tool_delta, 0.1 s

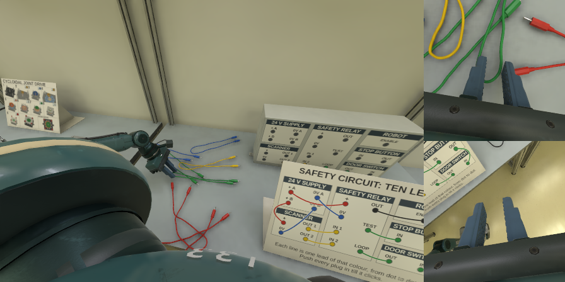R 519 221 -93, 26 91 34, 80 0 -60, 24. L -171 543 429, 48 88 -4, -11 1 -99, 22. Base. Head 37 40. Camera 585, 0 64 77, 100 0 0

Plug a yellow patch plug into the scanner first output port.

R500500500 L507499478499501500503 E500500
